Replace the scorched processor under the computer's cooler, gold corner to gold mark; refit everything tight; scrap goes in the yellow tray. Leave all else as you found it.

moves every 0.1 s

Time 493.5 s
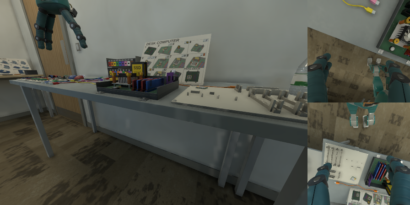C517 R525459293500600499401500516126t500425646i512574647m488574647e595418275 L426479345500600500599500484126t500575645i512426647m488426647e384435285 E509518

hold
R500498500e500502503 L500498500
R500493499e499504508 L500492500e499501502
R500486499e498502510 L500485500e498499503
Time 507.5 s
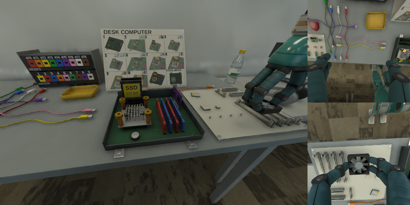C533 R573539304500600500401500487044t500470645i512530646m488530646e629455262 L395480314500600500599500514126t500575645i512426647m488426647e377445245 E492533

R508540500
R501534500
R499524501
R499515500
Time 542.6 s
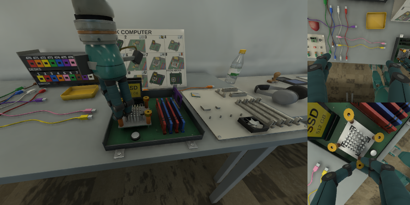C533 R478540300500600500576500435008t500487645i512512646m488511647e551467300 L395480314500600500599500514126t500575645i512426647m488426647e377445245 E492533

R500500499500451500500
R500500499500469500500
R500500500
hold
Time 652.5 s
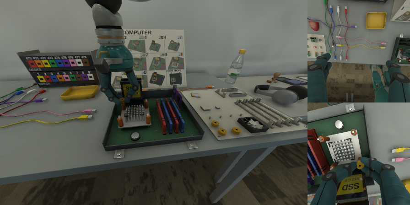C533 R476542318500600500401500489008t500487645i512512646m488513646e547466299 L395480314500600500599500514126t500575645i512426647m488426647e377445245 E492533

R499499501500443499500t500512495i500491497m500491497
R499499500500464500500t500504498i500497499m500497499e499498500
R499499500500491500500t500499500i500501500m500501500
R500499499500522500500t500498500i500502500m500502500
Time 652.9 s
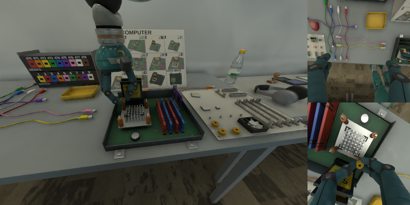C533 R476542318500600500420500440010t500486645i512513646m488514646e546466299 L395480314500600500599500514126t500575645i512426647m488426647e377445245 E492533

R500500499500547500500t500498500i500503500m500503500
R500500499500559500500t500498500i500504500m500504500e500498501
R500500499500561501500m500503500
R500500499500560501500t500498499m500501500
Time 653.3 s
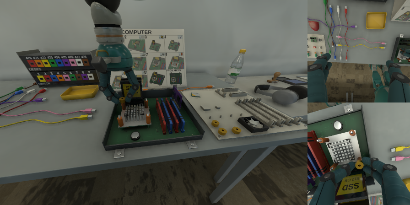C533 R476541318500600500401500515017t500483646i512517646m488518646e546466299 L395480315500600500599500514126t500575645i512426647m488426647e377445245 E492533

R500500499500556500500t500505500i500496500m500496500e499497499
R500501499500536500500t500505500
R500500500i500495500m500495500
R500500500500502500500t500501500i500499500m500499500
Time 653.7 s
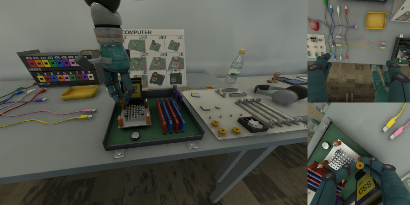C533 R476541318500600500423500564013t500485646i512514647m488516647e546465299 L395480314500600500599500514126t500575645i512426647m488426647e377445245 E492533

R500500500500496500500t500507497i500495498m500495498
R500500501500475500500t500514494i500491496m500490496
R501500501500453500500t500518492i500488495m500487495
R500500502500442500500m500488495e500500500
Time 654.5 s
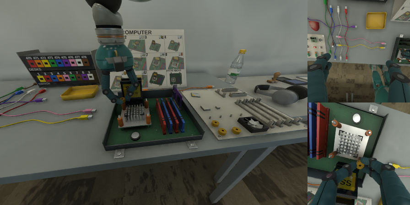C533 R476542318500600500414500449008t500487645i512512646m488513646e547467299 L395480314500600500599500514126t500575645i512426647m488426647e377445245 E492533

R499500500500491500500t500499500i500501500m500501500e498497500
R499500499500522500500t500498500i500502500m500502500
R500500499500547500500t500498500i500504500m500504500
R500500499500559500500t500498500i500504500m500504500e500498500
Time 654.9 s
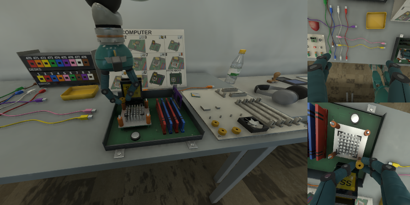C533 R476542318500600500405500470014t500484646i512514646m488516646e547466299 L395480314500600500599500514126t500575645i512426647m488426647e377445245 E492533

R500500499500561501500i500503500
R500500499500560501500t500497500m500501500
R500500499500556500500t500505500i500497501m500496500e499497499
R500500499500536500500
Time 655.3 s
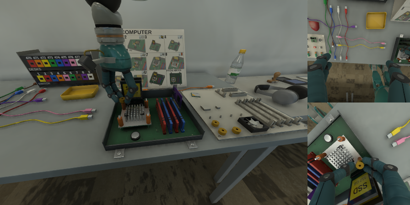C533 R476542318500600500415500553017t500483646i512516646m488518646e546465299 L395480314500600500599500514126t500575645i512426647m488426647e377445245 E492533

R500500500500514500500i500496500m500496500
R500501500t500500499i500495500m500495500
Rt500505498i500497499m500498499
Rt500511495i500493497m500494497
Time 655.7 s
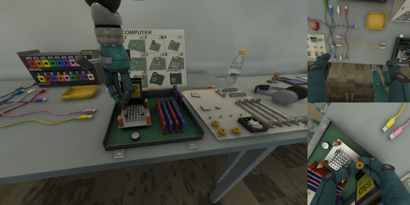C533 R476542318500600500423500564012t500485646i512513647m488514647e546465299 L395480314500600500599500514126t500575645i512426647m488426647e377445245 E492533

Rt500518492i500489495m500490495
Rt500518492i500488495m500489496
Rm500489496
R500499500500496500500i500488495
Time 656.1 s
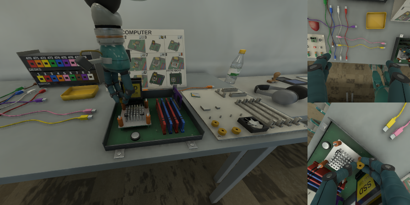C533 R476542318500600500422500563008t500488645i512513646m488514646e546465299 L395480314500600500599500514126t500575645i512426647m488426647e377445245 E492533

R500499501500475500500
R500499501500453500500
R500499501500442500500e500500500
R499500501500439499500
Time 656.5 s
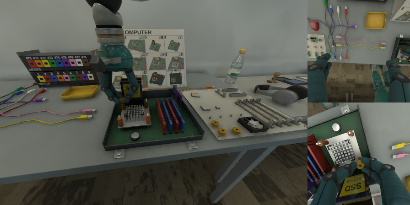C533 R476542318500600500400500500008t500488645i512513646m488514646e547466299 L395480314500600500599500514126t500575645i512426647m488426647e377445245 E492533

R499499501500439499500
R499499501500444500500t500512495i500491497m500492497e500500500
R499500500500465500500t500504498i500497499m500497499
R499499499500491500500t500499500i500501500m500501500
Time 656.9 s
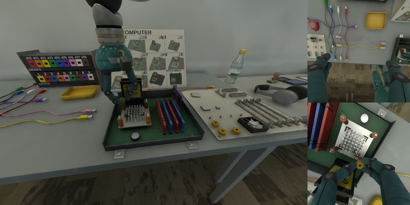C533 R476542318500600500419500441009t500487645i512513646m488514646e546466299 L395480314500600500599500514126t500575645i512426647m488426647e377445245 E492533

R499500499500522500500t500498500i500502500m500502500
R500500499500547500500t500498500i500504500m500504500
R500500499500558500500t500498499i500504500m500504500e500498500
R500500499500561501500t500498499m500501500
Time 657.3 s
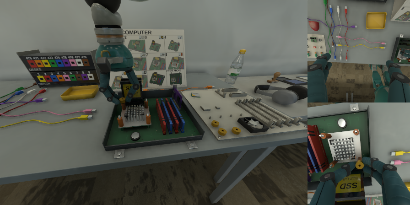C533 R476542318500600500400500492016t500484646i512516646m488517646e546466299 L395480314500600500599500514126t500575645i512426647m488426647e377445245 E492533

R500500499500560501500
R500500499500556500500t500504500i500496500m500497500e500497500
R500500499500536500500t500504500m500496500
R500500500500514500500i500495500
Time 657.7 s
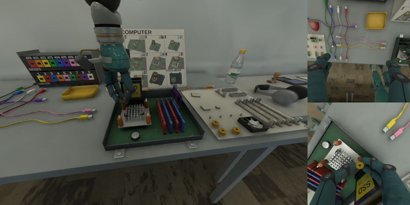C533 R476541318500600500422500563013t500485645i512515647m488516646e546465299 L395480314500600500599500514126t500575645i512426647m488426647e377445245 E492533

Rt500498500i500498500m500501500
R500500500500496500500t500506498i500496498m500496499
R500500500500475500500t500512495i500492496m500492497
R501500501500452500500t500510497i500494498m500494498
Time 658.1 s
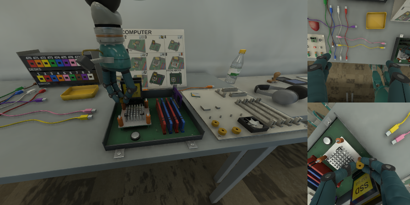C533 R476541318500600500414500552011t500486645i512513646m488514646e546465299 L395480314500600500599500514126t500575645i512426647m488426647e377445245 E492533

R501500501500441500500t500510496i500494498m500493498e500500500
R500500501500440499500t500511495i500493497m500492497
R499500501500440499500t500512495i500491497m500491497
R499500501500444500500t500510496i500493498m500493498
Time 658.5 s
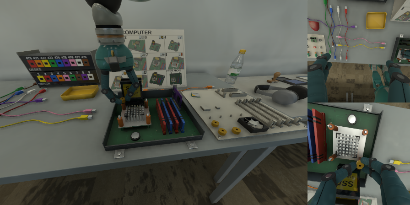C533 R476542318500600500410500457009t500487645i512512646m488513646e546466299 L395480314500600500599500514126t500575645i512426647m488426647e377445245 E492533

R499500500500464500500t500503499i500498500m500498500e500499500
R499500500500490500500t500499500i500501500m500501500
R499500499500522500500t500498500i500503500m500503500
R500500499500547500500t500497500i500504500m500504500
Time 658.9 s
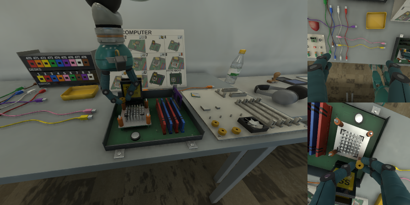C533 R476541318500600500408500460014t500484645i512514646m488516646e546466299 L395480314500600500599500514126t500575645i512426647m488426647e377445245 E492533

R500500499500558500500e500497500
R500500499500560501500
R500500499501561501500t500499500i500502500
R500500499500557500500t500504500i500497500m500496500e499498499
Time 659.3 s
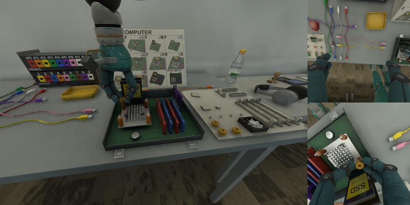C533 R476541318500600500411500545018t500482645i512517646m488518646e547466299 L395480314500600500599500514126t500575645i512426647m488426647e377445245 E492533

R500500500500536500500
R500500500500513500500t500504500m500496500
Rt500499500i500496500m500496500
R500500500500496500500t500501500i500501500m500499500
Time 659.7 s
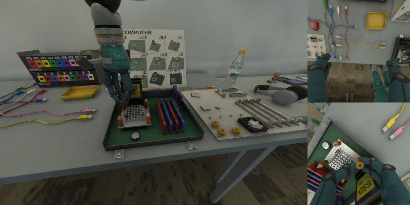C533 R476542318500600500422500563012t500485646i512514646m488514647e546465299 L395480314500600500599500514126t500575645i512426647m488426647e377445245 E492533

R500500500500475500500t500507497i500496498m500495498
R501500501500453499500t500514494i500492496m500491496
R501500501500442499500t500515493i500490496m500490496e500500500
R500500501500440500500i500490497m500490496
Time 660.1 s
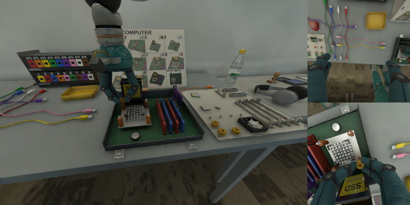C533 R476542318500600500400500500009t500487645i512513645m488513646e546466299 L395480314500600500599500514126t500575645i512426647m488426647e377445245 E492533

R499499501500439500500t500514494m500489496
R499499501500444499500t500511495i500492497m500491497e499500500
R499500500500465499500t500504499i500497499m500497499
R499500500500491500500t500499500i500501500m500501500
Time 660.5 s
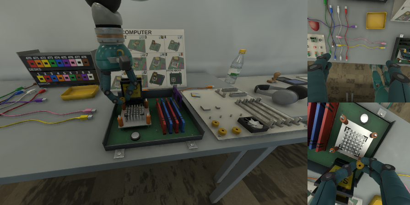C533 R476541318500600500420500440010t500486645i512513646m488513646e546466299 L395480314500600500599500514126t500575645i512426647m488426647e377445245 E492533

R500500499500522500500t500498500i500503500m500503500
R500500499500547501500t500498499i500504500m500504500e500498500
R500500499500558501500
R500500499500560500500i500501500
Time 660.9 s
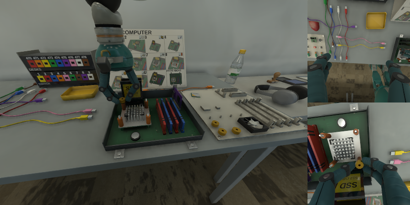C533 R476541318500600500400500492016t500483645i512516646m488517646e547466299 L395480314500600500599500514126t500575645i512426647m488426647e377445245 E492533

R500501499500560500500e499498500
R500500499500557501500t500502501i500497501m500497501
R500499500500536501500t500503501m500496501
R500500500500513500500i500496500m500495500
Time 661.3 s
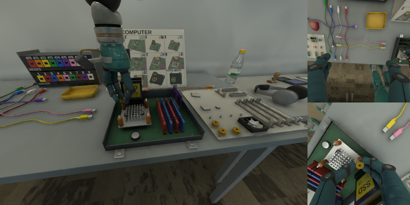C533 R476541318500600500422500563014t500485646i512514647m488516647e546465299 L395480314500600500599500514126t500575645i512426647m488426647e377445245 E492533

Rt500499500i500498500m500499500
R500500500500496500500t500506497i500495498m500495498
R501500500500475500500t500513494i500491496m500490496
R501500501500453499500t500518492i500487495m500486494e500500500
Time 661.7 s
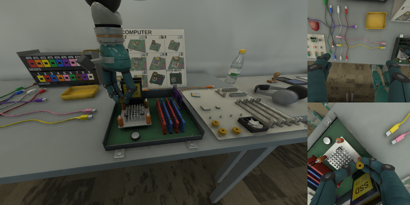C533 R476541318500600500410500543009t500487644i512512646m488514647e547466299 L395480314500600500599500514126t500575645i512426647m488426647e377445245 E492533

R500500502500442499500t500516493i500489496
R500499501500439500500t500513494i500490496m500489495
R500499501500439500500t500515493i500490496m500488495e500500500
R499500501500443499500t500511495i500492497m500491497
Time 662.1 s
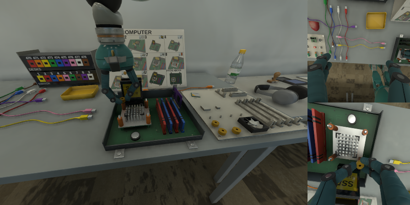C533 R476541318500600500410500457008t500487644i512512646m488513646e547466299 L395480314500600500599500514126t500575645i512426647m488426647e377445245 E492533

R499499500500464499500t500504499i500497499m500497499
R499500500500490500500t500499500i500501500m500501500
R500500500500522501500t500498500i500502500m500502500
R500500499500547501500t500497500i500503500m500503500e500497500
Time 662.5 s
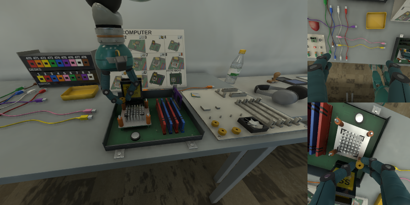C533 R476542318500600500408500460013t500484645i512513646m488515647e547467299 L395480314500600500599500514126t500575645i512426647m488426647e377445245 E492533

R500500499500559500500i500503500m500503500
R500500499500561500500i500503500
R500501499500561500500i500503500e500498500
R500500499500557501500t500504500i500497500m500496500
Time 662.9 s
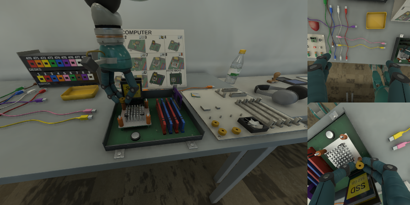C533 R476541318500600500411500545017t500483645i512516646m488517647e546466299 L395480314500600500599500514126t500575645i512426647m488426647e377445245 E492533

R500499499500536501500i500497501m500495500
R500500499500513500500t500504500m500495500
R500500500t500501500i500501500m500499500
Rt500506498i500496498m500494498
Rt500512495i500491496m500490496
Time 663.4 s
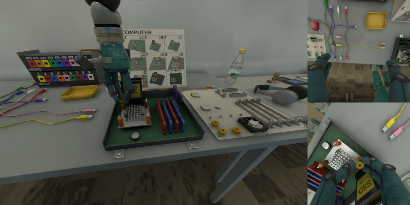C533 R476541318500600500423500563013t500485646i512515647m488515647e546465299 L395480314500600500599500514126t500575645i512426647m488426647e377445245 E492533

Rt500516492i500487495m500486494
Rt500512494i500491496m500490495
Rt500511495i500492497m500491496
R500500500500496500500m500491497
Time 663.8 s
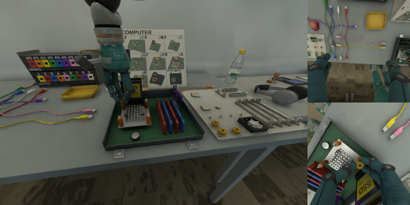C533 R476541318500600500423500563009t500487645i512513646m488513646e546466299 L395480314500600500599500514126t500575645i512426647m488426647e377445245 E492533

R500500501500476500500t500511496
R500499501500453500500e500499500
R500499501500442499500
R500500501500440499500
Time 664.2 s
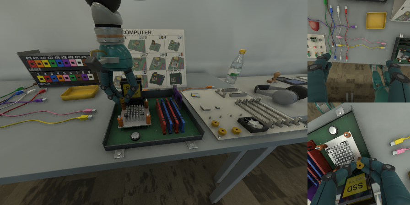C533 R476541318500600500401500511009t500487645i512513646m488513646e546466299 L395480314500600500599500514126t500575645i512426647m488426647e377445245 E492533

R500500501500440500500t500513494i500491497m500490496e500501500
R499500501500443500500t500510496i500493498m500492497
R499500501500464500500t500504499i500498499m500497499
R499500500500491500500t500499500i500501500m500501500
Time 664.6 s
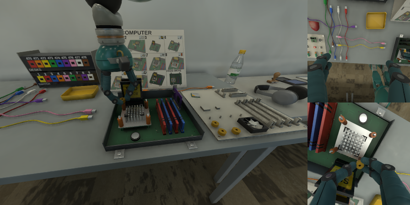C533 R476542318500600500420500441010t500486645i512513646m488513646e547467299 L395481314500600500599500514126t500575645i512426647m488426647e377445245 E492533

R500500499500523500500t500498500i500502500m500502500
R500500499500547500500t500497500i500503500m500503500e499497501
R500500499500558500500t500497500i500504500m500503500
R500500499500560500500i500502500
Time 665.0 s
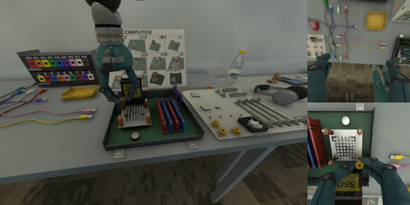C533 R476541318500600500400500492017t500483646i512516646m488517647e546466299 L395480314500600500599500514126t500575645i512426647m488426647e377445245 E492533

R500499499500560501500t500498500e500497500
R500500499500556501500t500505500i500497501m500496500
R500500499500536500500i500496501m500495500
R500501499500514500500t500506500i500496500m500495500
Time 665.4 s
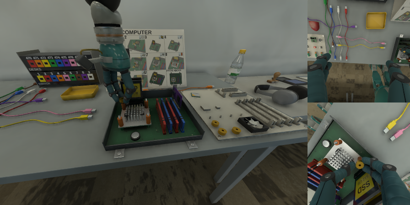C533 R476541318500600500421500562014t500485646i512515647m488515647e546465299 L395480314500600500599500514126t500575645i512426647m488426647e377445245 E492533

R500500500t500501500m500499500
R500500500500496500500t500507497i500495498m500494498
R501501501500475500500t500513494i500490496m500490496
R501501501500452500500t500518491i500487494m500486494e500500500
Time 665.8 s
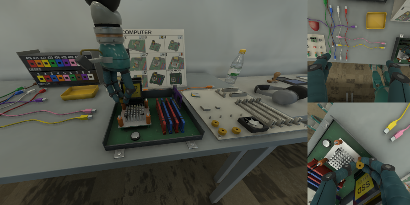C533 R476541318500600500414500551010t500486646i512513646m488514647e547466299 L395480314500600500599500514126t500575645i512426647m488426647e377445245 E492533

R500500501500442499500
R500499501500440499500i500489496m500487495
R499499501500439500500
R499499501500443500500t500512494i500492497m500490496e499500500
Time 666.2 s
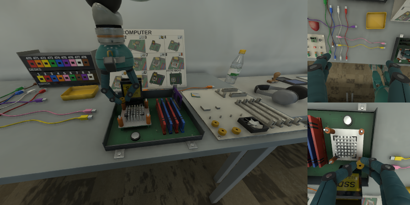C533 R476542318500600500402500478008t500487645i512512646m488513646e547467299 L395480314500600500599500514126t500575645i512426647m488426647e377445245 E492533

R499499500500464500500t500504498i500497499m500497499
R499499500500490500500t500499500i500501500m500501500
R500500499500523500500t500498500i500502500m500503500
R500500499500547500500t500498500i500503500m500504500
